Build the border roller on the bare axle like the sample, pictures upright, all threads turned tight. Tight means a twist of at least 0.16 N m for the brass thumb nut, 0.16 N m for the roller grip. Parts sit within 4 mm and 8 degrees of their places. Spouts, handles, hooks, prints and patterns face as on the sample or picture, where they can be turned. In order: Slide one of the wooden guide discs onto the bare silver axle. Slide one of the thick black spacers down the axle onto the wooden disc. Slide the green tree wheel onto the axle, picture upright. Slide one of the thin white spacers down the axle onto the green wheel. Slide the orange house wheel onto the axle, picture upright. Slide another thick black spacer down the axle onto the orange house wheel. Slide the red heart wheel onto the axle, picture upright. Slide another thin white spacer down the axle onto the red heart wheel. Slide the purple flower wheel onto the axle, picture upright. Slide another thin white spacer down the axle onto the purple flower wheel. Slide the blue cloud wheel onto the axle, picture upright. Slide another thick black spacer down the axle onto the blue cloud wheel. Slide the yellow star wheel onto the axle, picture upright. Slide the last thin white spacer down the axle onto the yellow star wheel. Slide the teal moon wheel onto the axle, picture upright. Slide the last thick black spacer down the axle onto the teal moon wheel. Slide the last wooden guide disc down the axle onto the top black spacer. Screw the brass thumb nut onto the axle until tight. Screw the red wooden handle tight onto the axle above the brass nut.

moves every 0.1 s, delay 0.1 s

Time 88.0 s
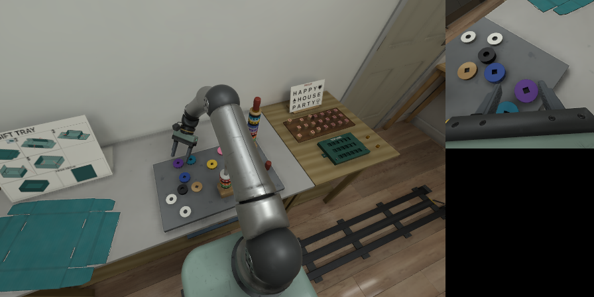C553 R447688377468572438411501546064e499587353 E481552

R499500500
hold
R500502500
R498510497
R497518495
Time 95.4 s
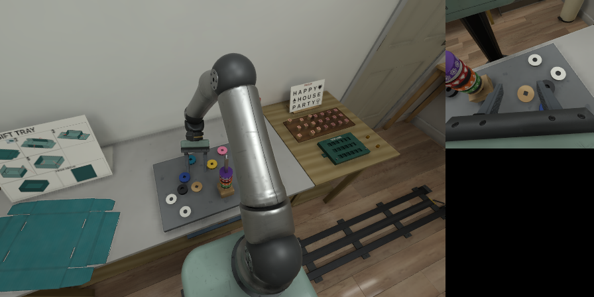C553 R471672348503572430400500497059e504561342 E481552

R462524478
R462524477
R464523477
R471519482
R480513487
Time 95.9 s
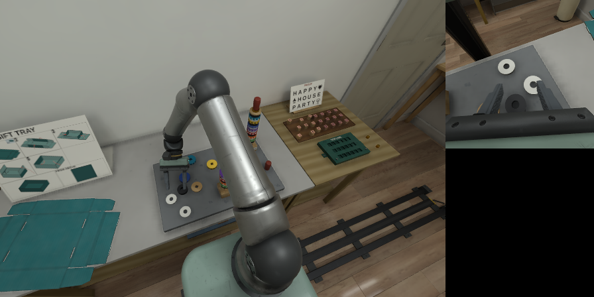C553 R450686335503572430400501497059e491570343 E481552

R489507493
hold
R500500500
hold
R500501500
R501510497
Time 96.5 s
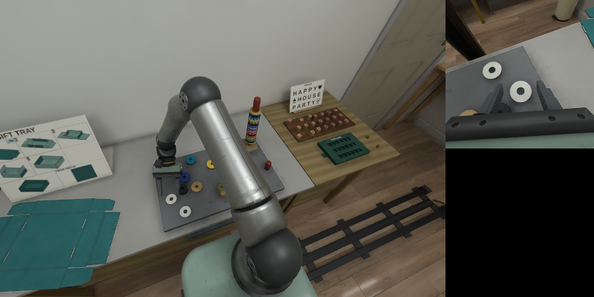C553 R444689332502572431400500497059e487574343 E481552

R501519494
R500519495
R500513498
R500508500
R500504500
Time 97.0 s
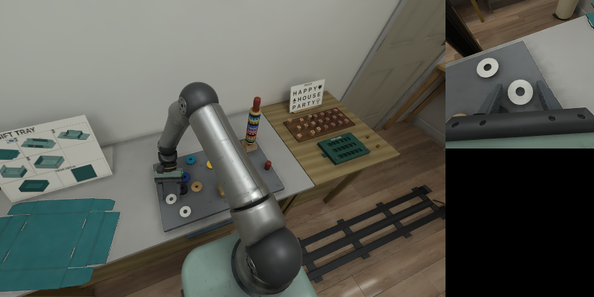C553 R444697330502572431400500497059e485579344 E481552

hold
R500500500500500500476
hold
hold
hold
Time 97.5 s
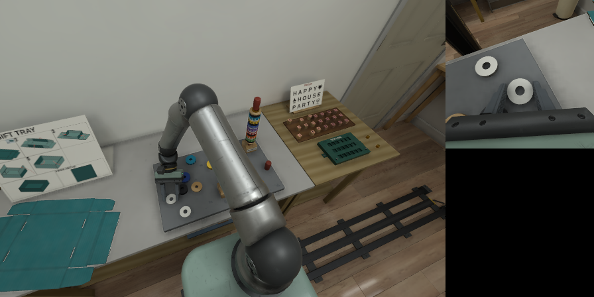C553 R444698330502572431400500497045e485580345 E481552

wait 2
R501489500
R503477500
R509465500
R515457501
R520454502
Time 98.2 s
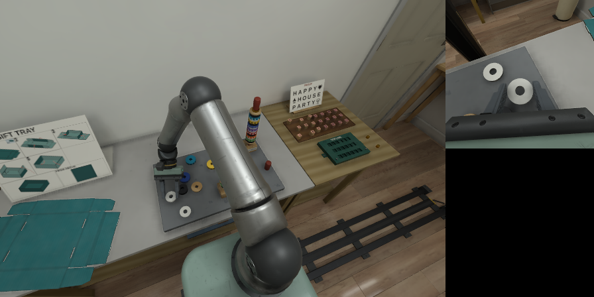C553 R446688330502572431400500497045e488571342 E481552

R524456501499499500500
R527458501
R529459502e526469484
R529460503
R529460504
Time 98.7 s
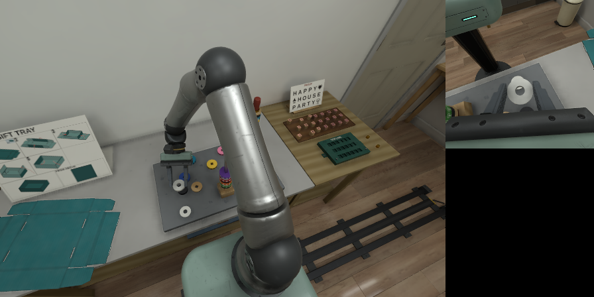C553 R460664331502572431400500496045e501551333 E481552

R528459504
R528459505500499500500
R528460506
R528460506
R531462508
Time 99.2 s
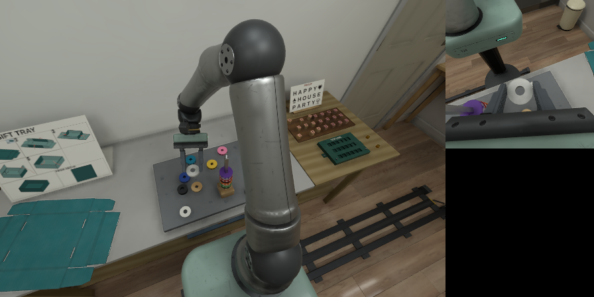C553 R477639334503572431400499496045e514535317 E481552

R534466510
R539475513
R541484513
R535493511
R526500508
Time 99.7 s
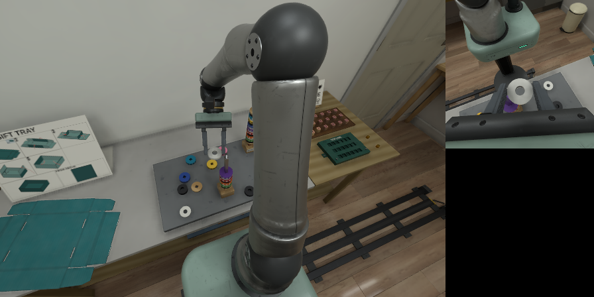C553 R496625339502572431400499496045e521530311 E481552

R514501504
hold
hold
hold
R500505499
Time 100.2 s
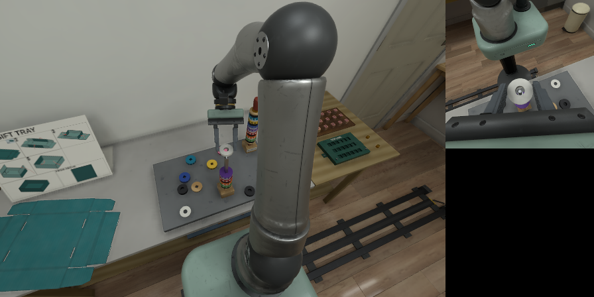C553 R503625341503572431400500495045e523530311 E481552

R501509497
R501512498
R500515499
R500516500
R500517500
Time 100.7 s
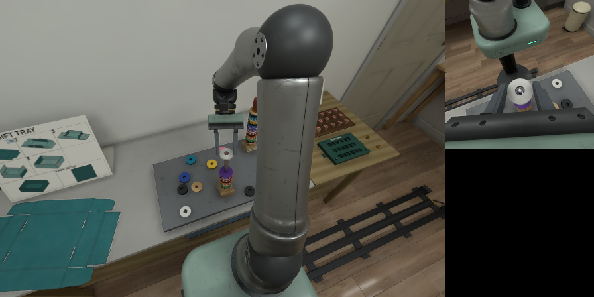C553 R503630340503572430400500495045e523532313 E481552

R500523500
R500531500
R500538500
R500541500
R500534500
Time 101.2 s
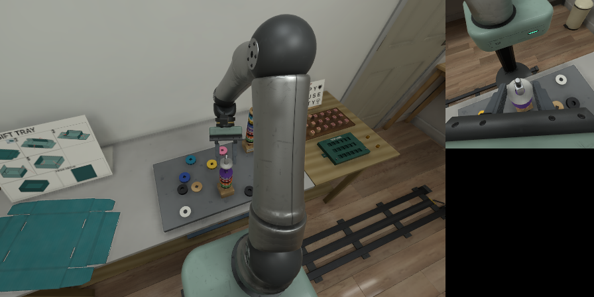C553 R503645340503572430400500496045e522537322 E481552

R500523500
R500512500
R500504500500501500514e503503504
R500501500e504501502
hold
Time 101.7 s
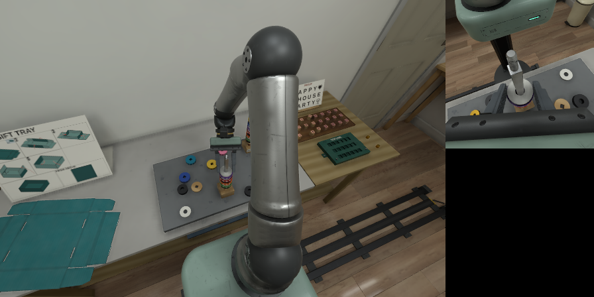C553 R503656340503572430400500496056e522543329 E481552

hold
hold
hold
R498500513
R494502525
R485509531
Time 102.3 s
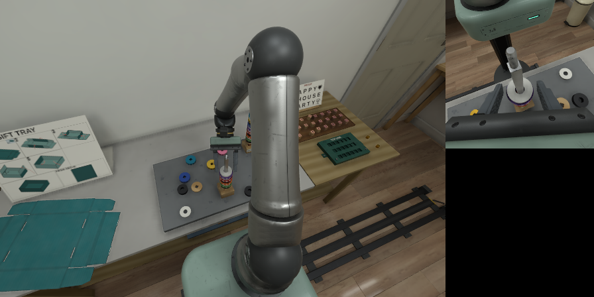C553 R503657343502572431400500496059e522544331 E481552

R476516530500500500505
R468523522
R464528512500501500500
R461529506501503500500
R460528504501504500500
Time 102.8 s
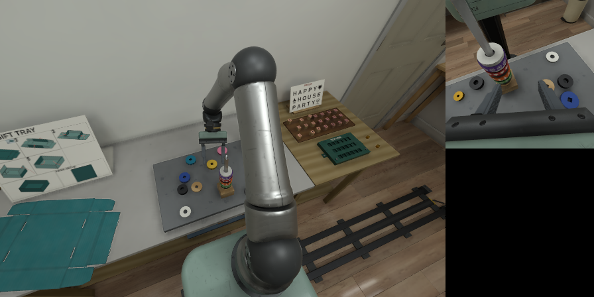C553 R489666356502571430400500497064e514558342 E481552

R460528503500505500500
R459528503500506500500
R459527502501506500500
R461526501501506500500
R468521501500505501500
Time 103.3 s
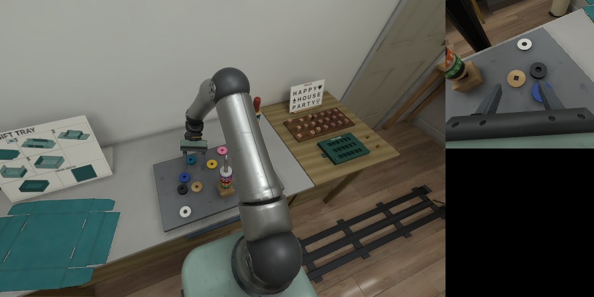C553 R464684358495572431400501507064e501576350 E481552

R478515501500504501500
R489507500
R496502500
hold
hold
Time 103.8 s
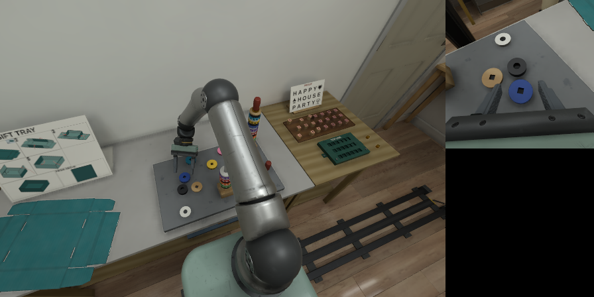C553 R455689358491572431401500512064e498580351 E481552

R500510497
R500519494
R500519494
R500514497
R500508499
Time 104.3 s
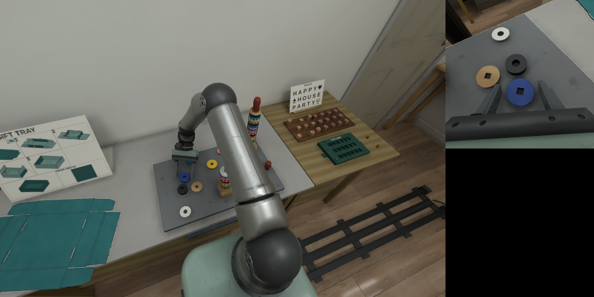C553 R455696356491572431401500512064e497584352 E481552

R500504500
hold
hold
R500500501500500500476
hold
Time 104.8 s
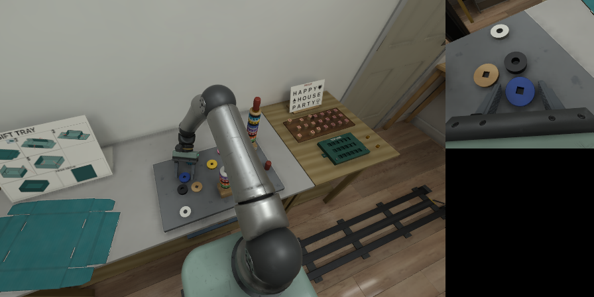C553 R455698356491572431401500512064e497585352 E481552

R500500500
hold
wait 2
R501488500
R502475499500498500500
R507463497500495500500
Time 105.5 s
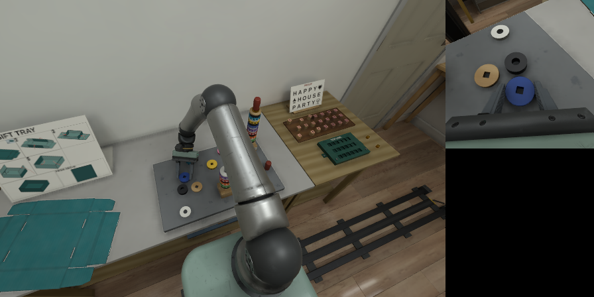C553 R456696356491572431401500512050e497584352 E481552

R512455496500493500500
R518451495500490500500
R521452493499486499500e510467484
R523453492499485499500
R525453493499485500500
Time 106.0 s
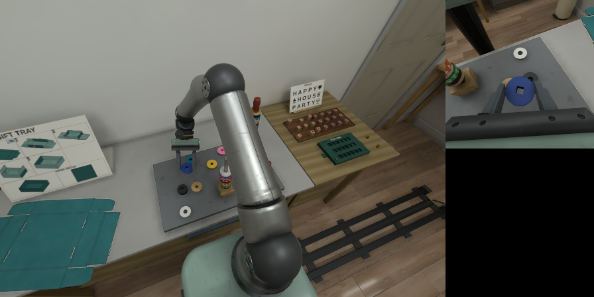C553 R464669353505572431400500493050e502561342 E481552

R525453492499486500500
R524454492500486500500
R524454493500487500500
R525454493499488499500
R527456492499488499500
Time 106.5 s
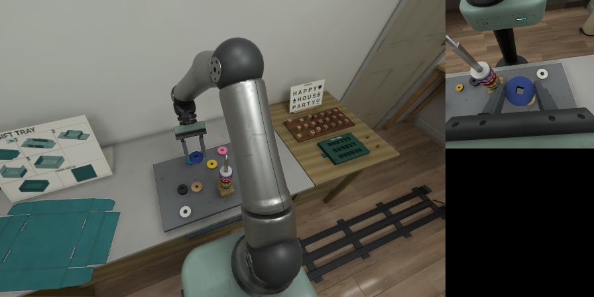C553 R478643349522572435406500467050e509544328 E481552

R530459490500488500500
R537468489500488500500
R542478488499488499500
R536489489499490499500
R527497491500493500500
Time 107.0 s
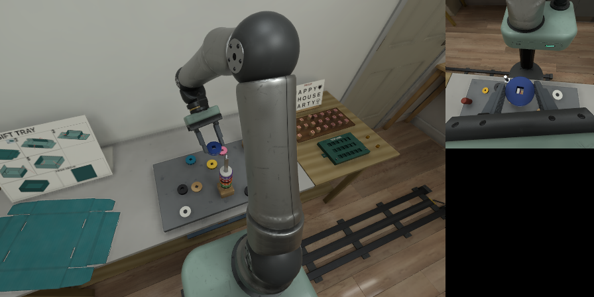C553 R496626344536572441414500448050e515533315 E481552

R514501496
R504501499
R500501501500500499500
R500500500
R500500500500499500500
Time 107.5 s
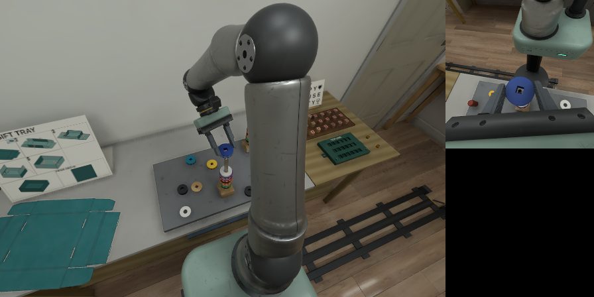C553 R503625341540572443418500443050e517531311 E481552

R502503499500495500500
R503507498500492500500
R501512499
R500515500500498500500
R500515500
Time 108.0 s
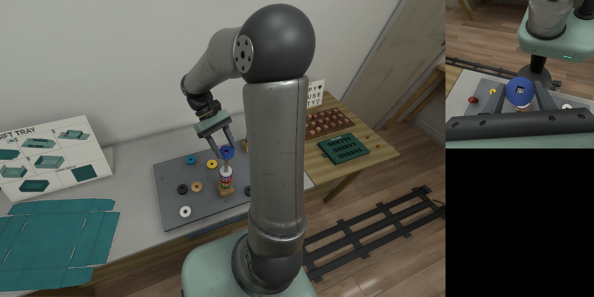C553 R504628341544572446423500437050e516531311 E481552

R500516500
R500523500
R500531500
R500534500
R500534500
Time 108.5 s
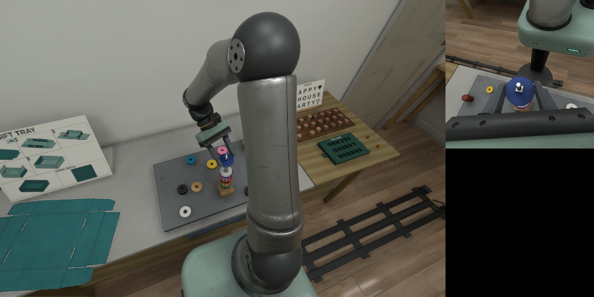C553 R504642341545572446423500436050e514537321 E481552

R500529500
R500522500
R500512500
R500505500500500500515
hold
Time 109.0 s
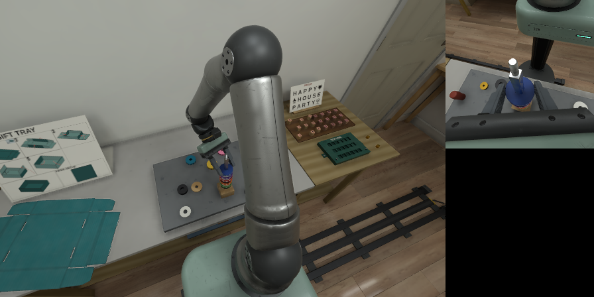C553 R504654341545572446423500436050e512542326 E481552

hold
hold
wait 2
R491500509
R481502518e495511512
R471508519500499500500
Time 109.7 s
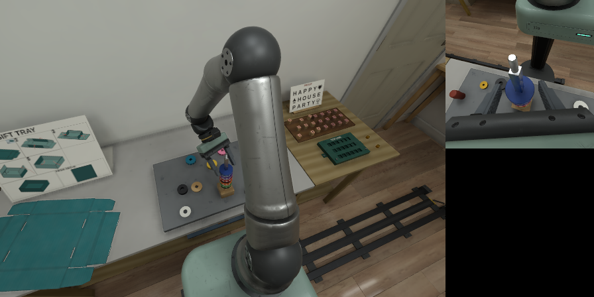C553 R503654342545572446423500436065e511543328 E481552

R464515516500498500494
R461523508500497500500
R463528500500496500500
R465530494501496500500
R464531493501496501500
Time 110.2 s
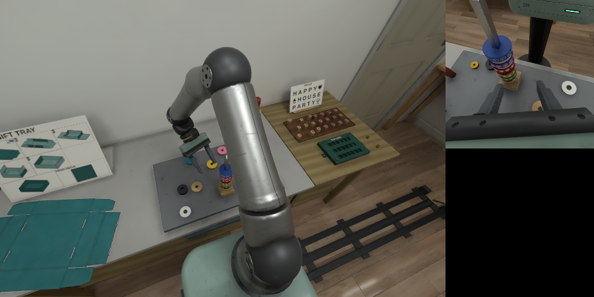C553 R484664348547571448426500433059e500556337 E481552

R465530493500496501500
R465530493500497500500
R465531493500497500500
R466530493500496501500
R473524495501497501500
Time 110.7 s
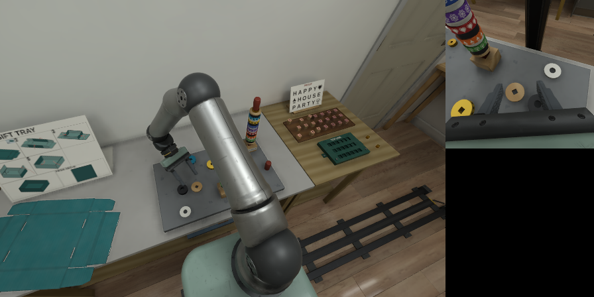C553 R464681345551571452431500428059e485572341 E481552

R481517496501498500500
R490508498
R497502500
hold
hold
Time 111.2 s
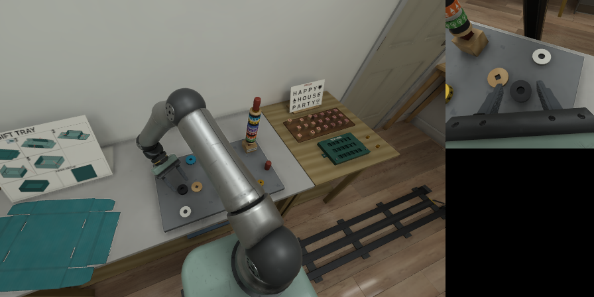C553 R455689343552572454434500425059e477580340 E481552

R503510498
R505520496
R504519497e501513506
R502513498e501510505
R501508500
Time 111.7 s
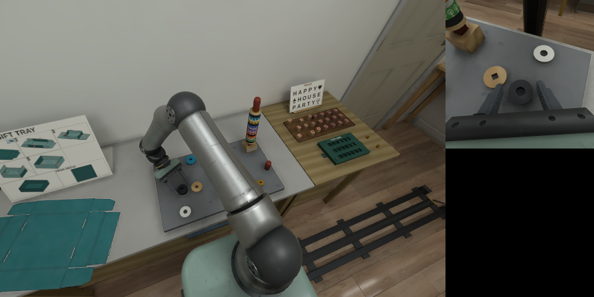C553 R456695342552572454433500425059e477584342 E481552

R500504500
hold
hold
R500500500500500500476
hold
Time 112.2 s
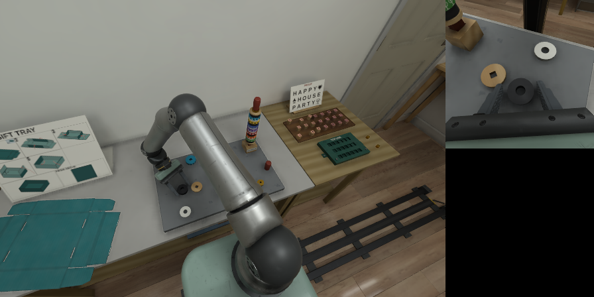C553 R456698342552572454433500425051e477585342 E481552

hold
hold
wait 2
R500489500
R502476500
R507462500500502501500
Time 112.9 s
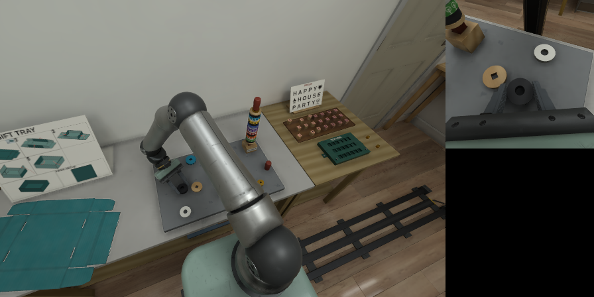C553 R457694342552572454434500425045e477584342 E481552

R512454500499503500500
R517451500499504500500
R520452499500505500500
R523453500500506499500
R523453500499506499500
